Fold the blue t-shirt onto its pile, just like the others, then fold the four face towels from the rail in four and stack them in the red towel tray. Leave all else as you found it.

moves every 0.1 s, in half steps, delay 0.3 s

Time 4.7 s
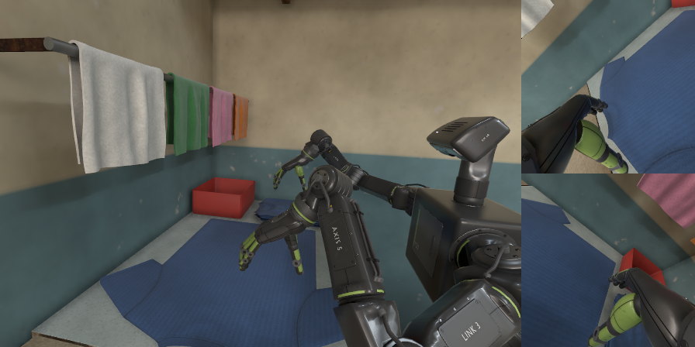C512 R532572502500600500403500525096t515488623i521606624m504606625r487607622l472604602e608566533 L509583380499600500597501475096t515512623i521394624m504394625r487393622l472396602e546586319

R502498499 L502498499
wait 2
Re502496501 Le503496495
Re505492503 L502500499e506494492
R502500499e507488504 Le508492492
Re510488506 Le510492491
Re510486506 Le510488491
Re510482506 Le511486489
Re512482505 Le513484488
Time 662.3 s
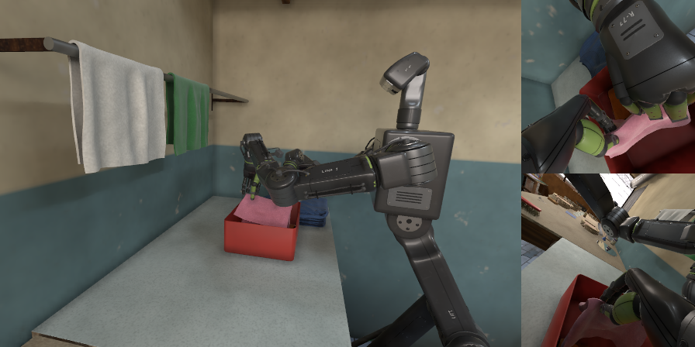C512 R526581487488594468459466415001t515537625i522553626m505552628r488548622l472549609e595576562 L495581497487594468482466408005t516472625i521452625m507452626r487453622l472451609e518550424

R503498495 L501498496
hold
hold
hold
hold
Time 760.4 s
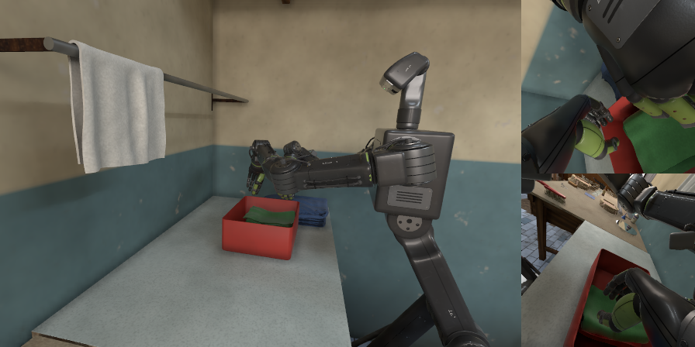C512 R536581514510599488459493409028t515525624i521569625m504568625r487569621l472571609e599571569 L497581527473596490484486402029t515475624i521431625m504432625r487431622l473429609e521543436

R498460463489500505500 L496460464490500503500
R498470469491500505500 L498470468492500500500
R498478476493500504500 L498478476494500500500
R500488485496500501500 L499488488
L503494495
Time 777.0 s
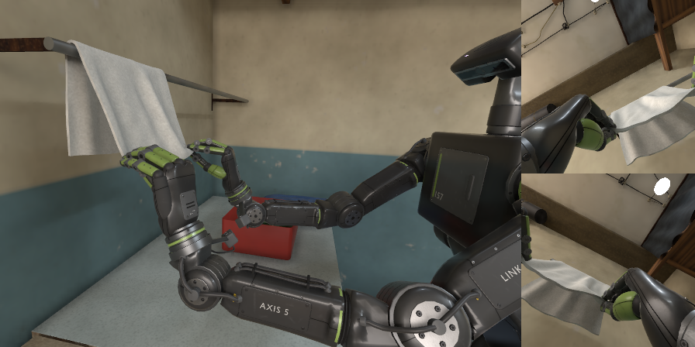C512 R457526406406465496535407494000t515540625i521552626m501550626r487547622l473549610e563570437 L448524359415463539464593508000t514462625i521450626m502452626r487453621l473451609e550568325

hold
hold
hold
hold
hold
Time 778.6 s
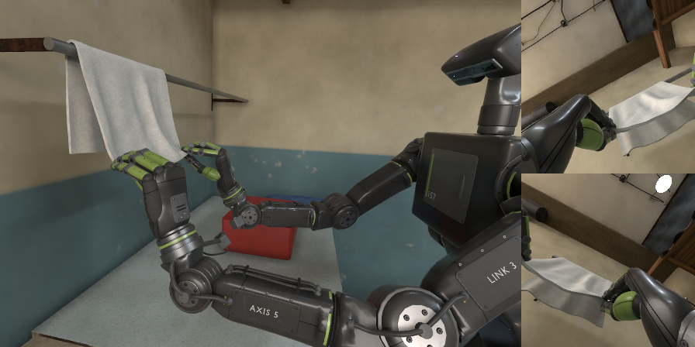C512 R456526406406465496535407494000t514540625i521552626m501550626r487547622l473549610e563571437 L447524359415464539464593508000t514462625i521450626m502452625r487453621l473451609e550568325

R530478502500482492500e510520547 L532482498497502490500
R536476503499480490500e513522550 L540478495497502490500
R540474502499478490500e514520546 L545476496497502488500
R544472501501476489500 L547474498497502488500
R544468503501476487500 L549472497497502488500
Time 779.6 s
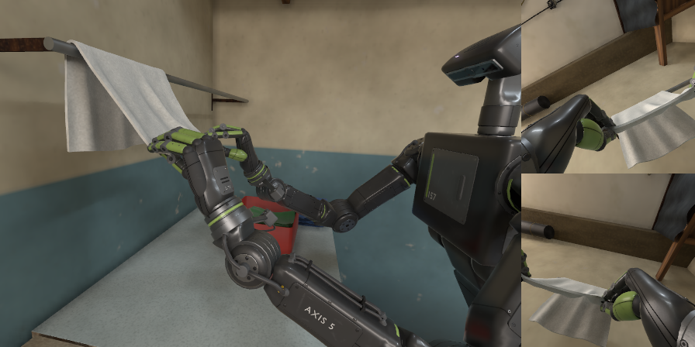C512 R472516405408483465518402503000t514540625i521552626m502550626r487547622l473549610e571582455 L465515357411482542482598505000t514462625i521450626m502452625r487453621l473451609e566581310

R558458507505488480500e508510469 L562456506495498481500
R556458510505488480500e499498488 L560458507494498479500
R553462511505492480500e492490500 L558460507494498479500
R552460509505500480500e485486492 L555460510494498479500
R552460507504508478500e479480485 L552462509494498479500
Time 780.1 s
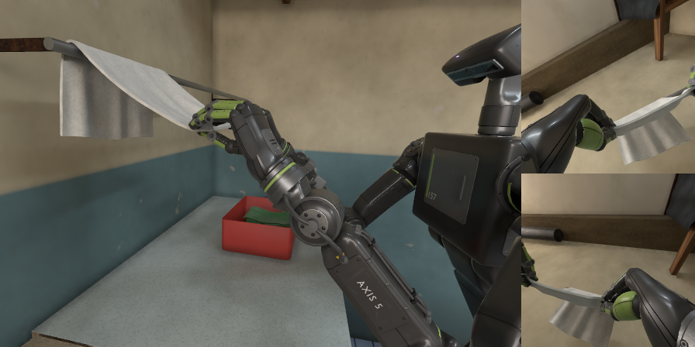C512 R487506406412500453500400500000t514540625i521552626m502550626r487547622l473549610e575586449 L481506357409500541500600500000t514462624i521450625m502452625r487453621l473451609e569587317

R552458507504512478500e471470493 L550460507494496479500
R550460507506514478500e463458508 L550460509494496477500
R548464508506514478500e459448515 L549462512494498477500
R546466510506512478500e456440520 L547466512496498476500
R546472510504512476500e456434522 L545472513496496476500
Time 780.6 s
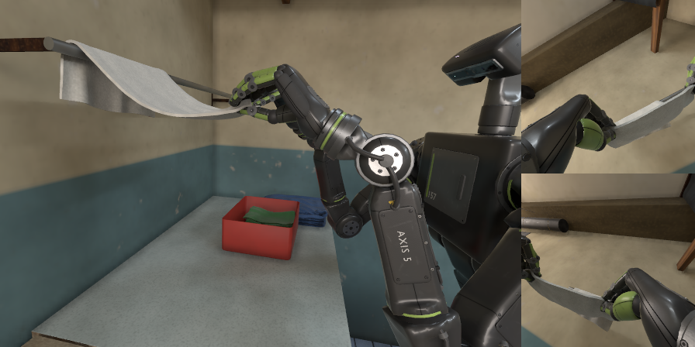C512 R501496408412520457480402496000t514540625i521552626m502550626r487547622l473549610e568579448 L495496359410520538520598496000t514462624i521450625m502452625r487453621l473451609e560580322

R546478510504514478500e461430523 L545478513494496479500
R546482508505518480500e464430520 L543482513495496481500
R546486508503520481500e468428519 L542486511495496483500
R543490507500518484500e475432515 L538490511496496485500
R537492507500516485500e479438516 L532492510496496486500
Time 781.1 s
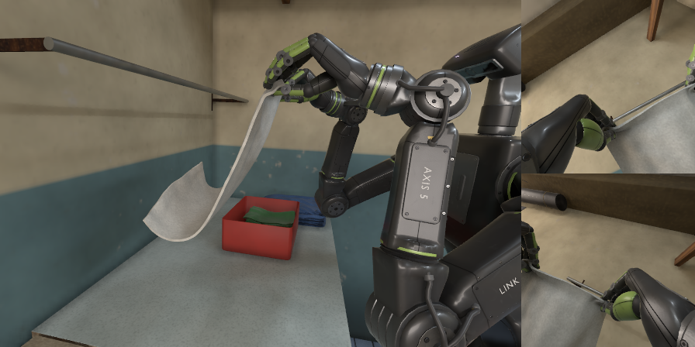C512 R512490411413540470460409496000t514540625i521552626m502549626r487547622l473549610e557562453 L507490361415540534540591493000t514462624i521450625m502452625r487453621l473451609e548564324

R527494507501514489500e485448514 L523494510497498488500
R520496505502510491500e490462509 L519496507500500492500
R511498503e496482507 L511498503499500496500
Re499498504
hold
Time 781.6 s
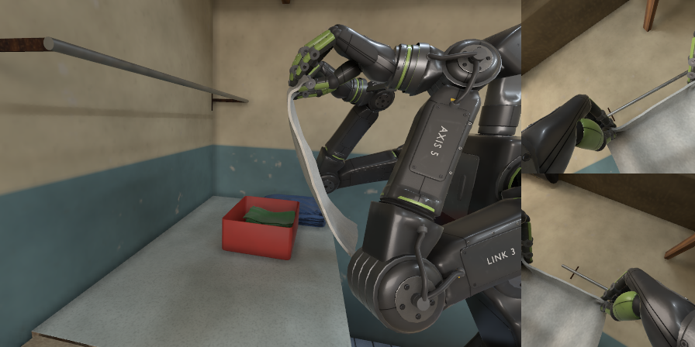C512 R522488413415551484448414502000t514540625i521552626m502549626r487547622l473549610e552547457 L515489364420551531551585493000t514462624i521450625m502452625r487453621l473451609e543553326

L502496501
hold
hold
hold
hold
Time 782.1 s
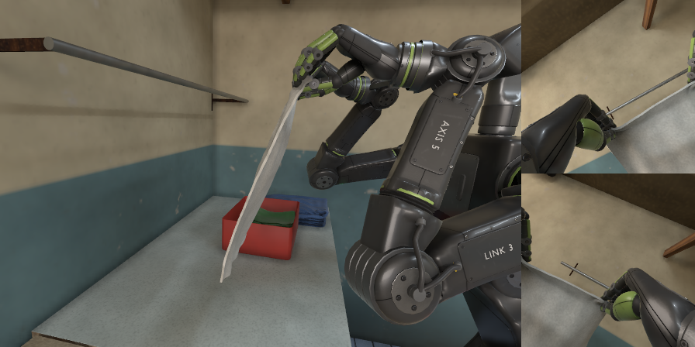C512 R522489413416552485447415502000t514540625i521552626m502549626r487547622l473549610e552546457 L515489364420552530552585492000t514462624i521450625m502452625r487453621l473451609e543552326

hold
hold
hold
hold
hold
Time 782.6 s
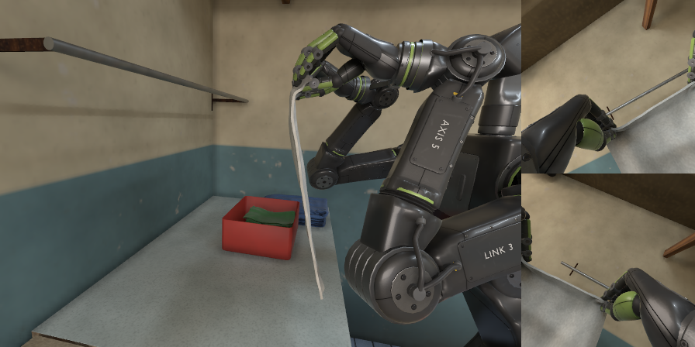C512 R522489413416552485447415502000t514540625i521552626m502549626r487547622l473549610e552546457 L515489364420552530552585492000t514462624i521450625m502452625r487453621l473451609e543552326

hold
hold
hold
hold
hold
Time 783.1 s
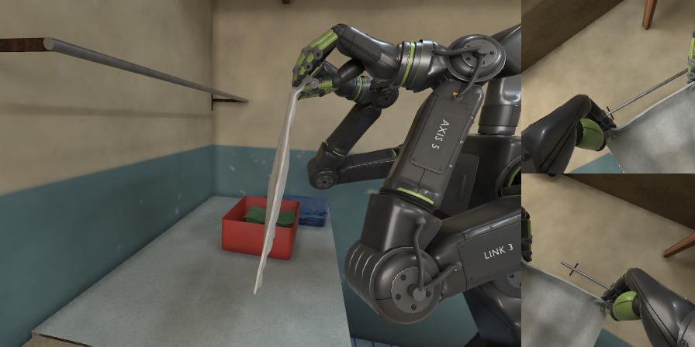C512 R522489413416552485447415502000t514540625i521552626m502549626r487547622l473549610e552546457 L515489364420552530552585492000t514462624i521450625m502452625r487453621l473451609e543552326

hold
hold
hold
hold
hold
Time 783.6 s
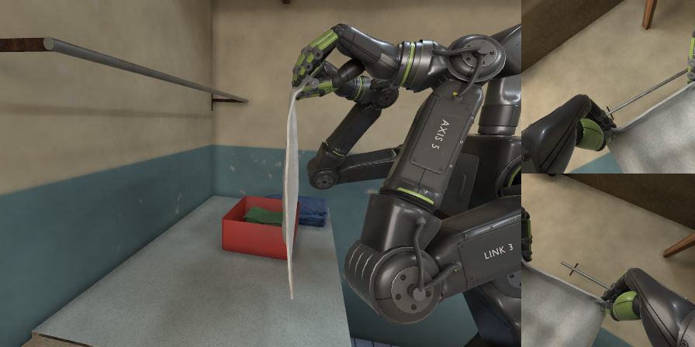C512 R522489413416552485447415502000t514540625i521552626m502549626r487547622l473549610e552546457 L515489364420552530552585492000t514462624i521450625m502452625r487453621l473451609e543552326

hold
hold
hold
hold
hold
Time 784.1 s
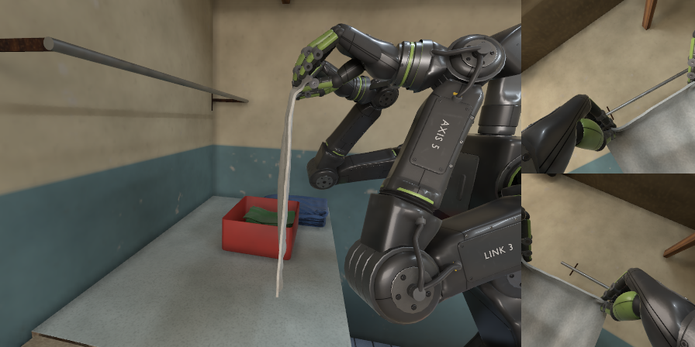C512 R522489413416552485447415502000t514540625i521552626m502549626r487547622l473549610e552546457 L515489364420552530552585492000t514462624i521450625m502452625r487453621l473451609e543552326

hold
hold
hold
hold
hold
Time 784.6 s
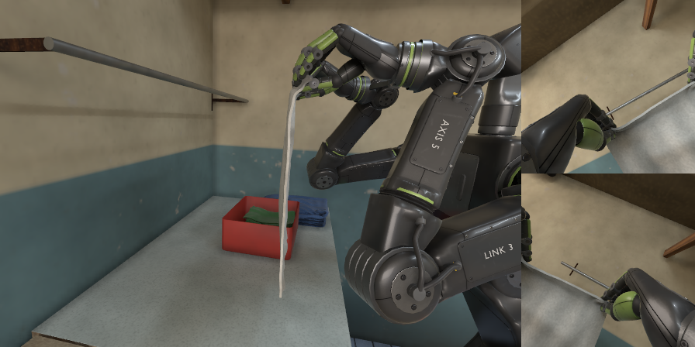C512 R522489413416552485447415502000t514540625i521552626m502549626r487547622l473549610e552546457 L515489364420552530552585492000t514462624i521450625m502452625r487453621l473451609e543552326

hold
hold
hold
hold
hold
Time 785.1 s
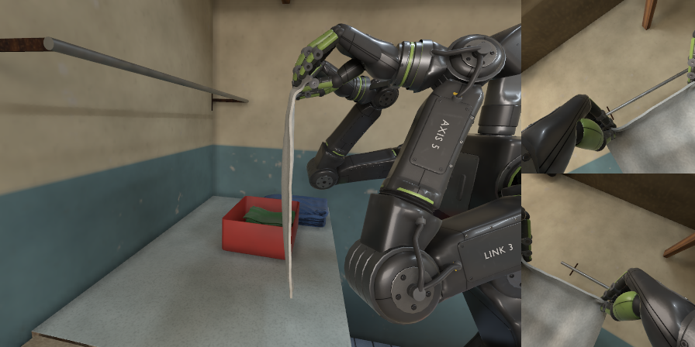C512 R522489413416552485447415502000t514540625i521552626m502549626r487547622l473549610e552546457 L515489364420552530552585492000t514462624i521450625m502452625r487453621l473451609e543552326

hold
hold
hold
hold
hold
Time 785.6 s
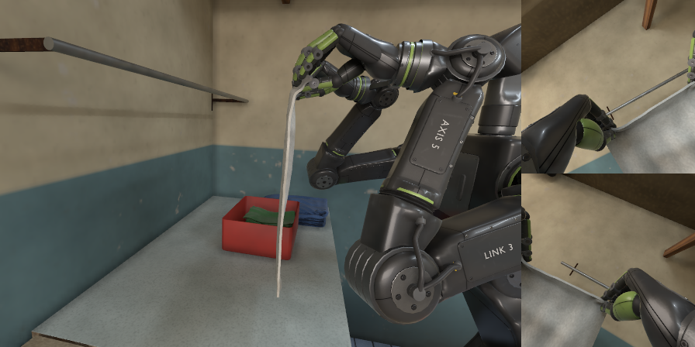C512 R522489413416552485447415502000t514540625i521552626m502549626r487547622l473549610e552546457 L515489364420552530552585492000t514462624i521450625m502452625r487453621l473451609e543552326

hold
hold
hold
hold
hold
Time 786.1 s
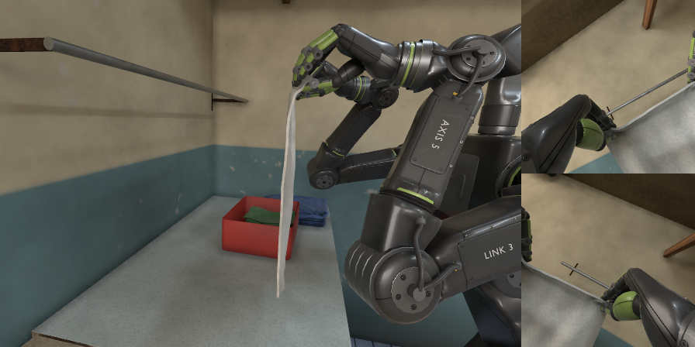C512 R522489413416552485447415502000t514540625i521552626m502549626r487547622l473549610e552546457 L515489364420552530552585492000t514462624i521450625m502452625r487453621l473451609e543552326

R497498505500502500500e501498512 L495498505
R488498509499504498500e502492522 L486498510499500498500
R481496515499504496500e502488531 L477498514499502496500
R476496519499504496500e505484540 L470498518501502496500
R470498520498506494500t506540479e505482542 L464498522500502494500
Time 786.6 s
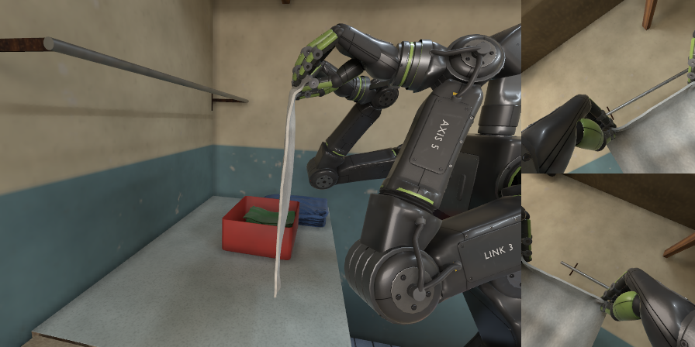C512 R521489414416552486447415503000t514540625i521552626m502549626r487547622l473549610e552545460 L514489364420552530553585492000t514462624i521450625m502452625r487453621l473451609e543553327

R468498521498506494500e507480542 L463498524498502494500
R470496520498506494500e508480537 L464498522498502494500
R472496520500506494500e505488526 L466498519499504496500
R472498518500506494500e503496512 L468500519499504496500
R474498517498506494500 L468502519500502494500
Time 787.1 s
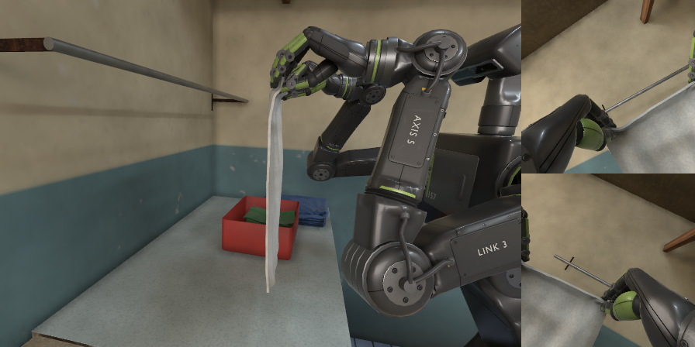C512 R512489419418557490442419507000t514540625i521552626m502549626r487547622l473549610e554539470 L503489370425558531558581490000t514461624i521450625m502452625r487453621l473451609e542552330

R476498517498506494500 L472500518500502494500e497490497
R478498518499506496500 L474500517498502494500e497488480
R479498516499508496500 L477500516498502494500e497490488
R481498515498508494500 L479500516501502496500
R485500514498504494500 L481504515501502496500
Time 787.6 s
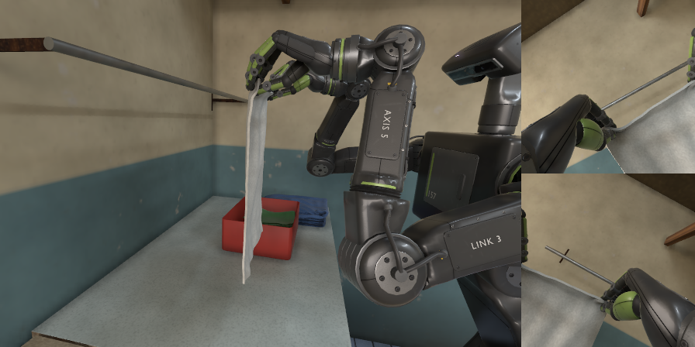C512 R505489424421561493438422510000t514540625i521552626m502549626r487547622l473549610e554538472 L495490375428562533562578488000t514461624i521450625m502452625r487453621l473451609e541550329

R485502514498502494500 L483506515498502494500
R485508514500502494500 L485510514498502494500
R487514514500502494500 L487516514498500494500
R487522512498500494500 L487522512498500494500
R487528512498500494500 L487528512498500494500
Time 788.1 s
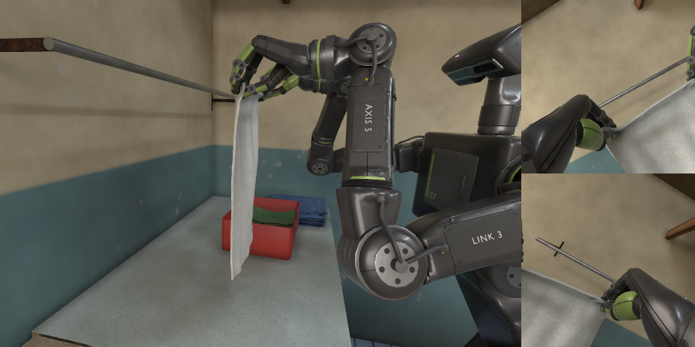C512 R499490428425566496435426514000t514540625i521552626m502549626r487547622l473549610e554537472 L489491379432566534565574486000t514461624i521450625m502452625r487453621l473451609e541548331

R489532513498500494500 L489534511498500494500e506516490
R491536513498500494500 L490536511498500494500e507518486
R492540510498500494500 L492540510498500494500
R492544510498500494500 L492542510500500494500
R494542510498500494500 L494540510498500494500
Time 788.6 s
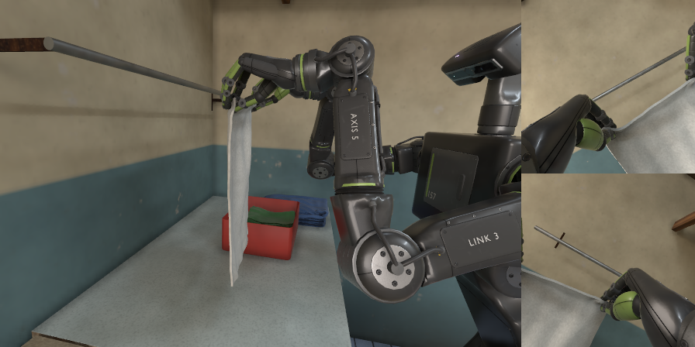C512 R495498431429570496430430515000t514540625i521552626m502549626r487547622l473549610e556543475 L485500382436570533570570485000t514461624i521450625m502452625r487453621l473451609e542552330

R498538507498500494500 L498538507498500494500
R499530504 L502528506
R501520504499500498500 L501518504499500498500
R502510501 L502510501
R502502499
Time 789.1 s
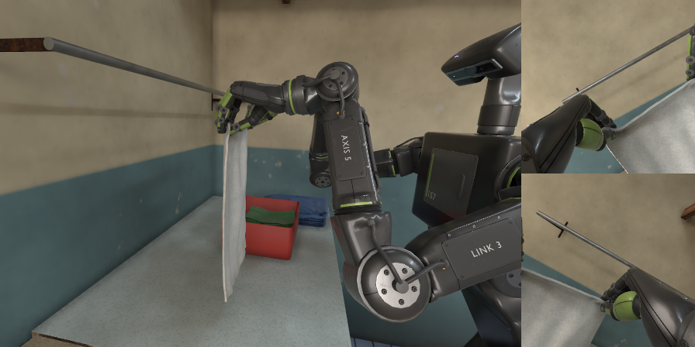C512 R493510434432574495427434516000t514540625i521552626m502549626r487547622l473549610e559551477 L483511385440574532573566485000t514461624i521450625m502452625r487453621l473451609e544558331

hold
hold
hold
hold
hold
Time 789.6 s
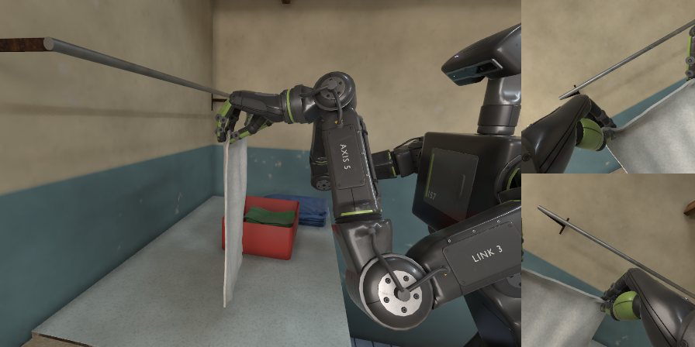C512 R493512434433574495426434516000t514540625i521552626m502549626r487547622l473549610e560553477 L483513385441574532574566485000t514461624i521450625m502452625r487453621l473451609e545559331

R501496498 L501496498
hold
hold
R504498499
hold
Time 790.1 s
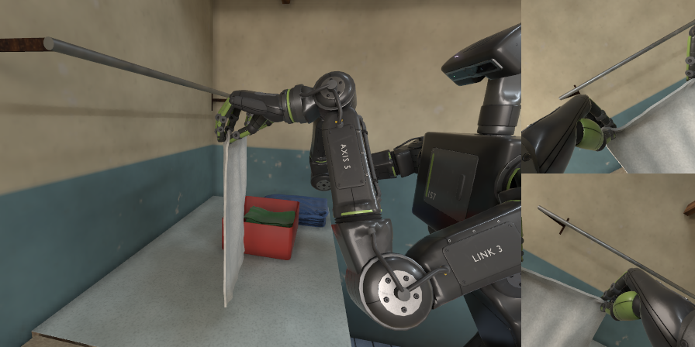C512 R493512434433574495426434516000t514540625i521552626m502549626r487547622l473549610e559552477 L482513385441574532574566485000t514461624i521450625m502452625r487453621l473451609e545559330

hold
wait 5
R502508499499500498500e504502507 L504508499499500498500
R504518499 L504518499
R504528501499500496500 L504528499499500498500
R504536501 L504536499499500496500
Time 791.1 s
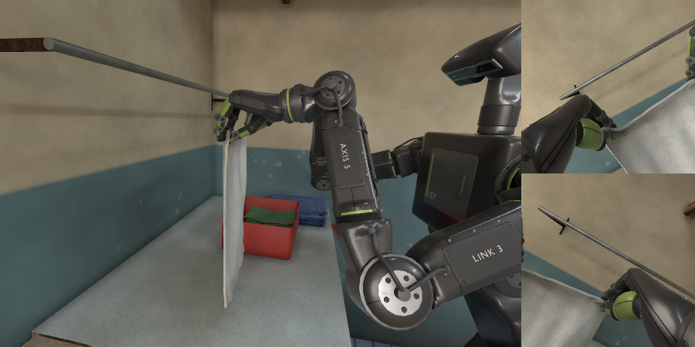C512 R493512434433574494426434516000t514540625i521552626m502549626r487547622l473549610e560552478 L482513385441574532574566484000t514461624i521450625m502452625r487453621l473451609e545560330

R506540498500500494500 L506540498498500494500
R510542497500500492500 L510540497498500492500
R515538496498500492500 L515538496498500492500
R523534494497500490500 L523534494497500490500
R533530491497500488500 L533530493497500488500
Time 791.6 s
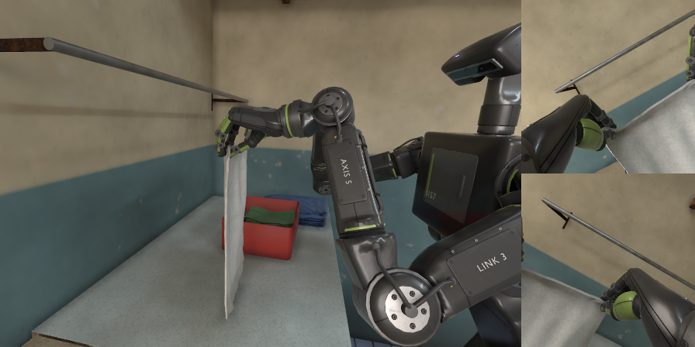C512 R494522434436577494423438516000t514540625i521552626m502549626r487547622l473549610e563558479 L483523385444577531576563484000t514461624i521450625m502452625r487453621l473451609e548566329

R541530491497500488500 L541528491499500488500
R541530491499502488500 L541530491499500488500
R539530492498502486500 L539530490497500488500
R535530491496500486500 L535532491496500486500
R533532493496500486500 L533532493496500486500
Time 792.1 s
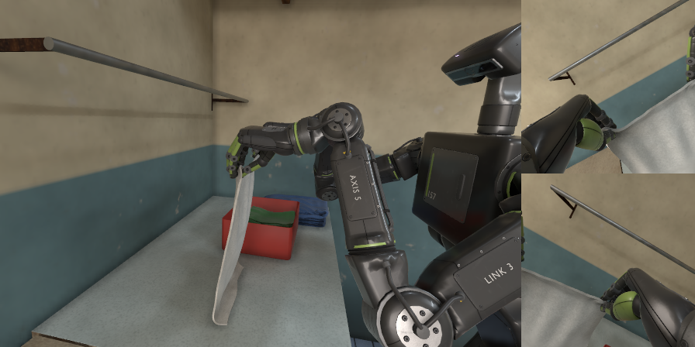C512 R501532432444582492418445518000t514540625i521552626m502549626r487547622l473549610e565564478 L491533383452582530582555483000t514461624i521450625m502452625r487453621l473451609e552571326

R533534493498500486500 L534534495496500486500
R533534493498500486500 L534534495496500486500
R533534493496500486500e511516501 L533534493496500486500
R531534494496500486500 L531534494496500486500
R531536494498500486500 L531536494496500486500
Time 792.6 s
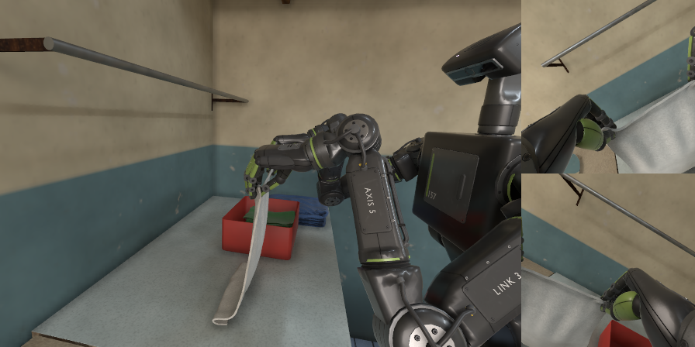C512 R511541430454588491412457519000t514540625i521552626m502549626r487547622l473549610e567568477 L501543381462588528588544482000t513461624i521451625m502452625r487453621l473451609e555576325

R529536494498500486500 L529536494496502486500
R529536494496500485500 L529536494496502485500
R529536492496500485500e509502518 L527536493495500483500
R528538495498500484500e507488535 L528536495497500482500
R526538497497500482500e509488533 L528536495498500484500e511506480
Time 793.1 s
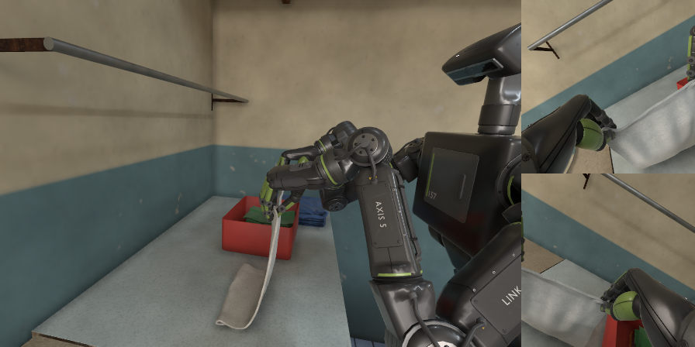C512 R519552428466593488407469520000t514540625i521552626m502549626r487547622l473549610e571573476 L509553379473593525593532480000t513461624i521451625m502452625r487453621l473451609e560580323

R528538495495500483500e511496524 L528538495496500485500e509498464
R527538493496500485500e513502519 L528538495496500485500e509494462
R525538493498500484500e514508513 L525538493496500485500e509494464
R526538495497500482500e515510510 L525538493498500484500e509492464
R524536496496500485500e514504515 L524538496498500484500e507490465
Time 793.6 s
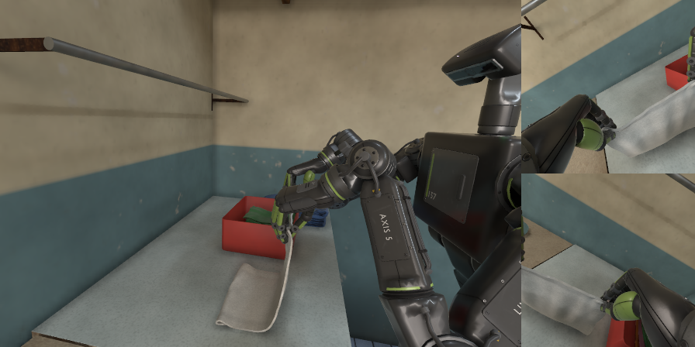C512 R528564426482597484403485521000t514540625i521552626m502549626r487547622l473549610e574572484 L517565377490597522597515479000t513461624i521451625m502452625r487453621l473451609e563582317

R520532497496500486500e511496520 L520532497496500486500e506488467
R516526498497500490500e509494518 L514524496497500490500e504490476
R512518499498500492500e506494513 L512516497498500492500e502494483
L508508500e500496492
R502500499
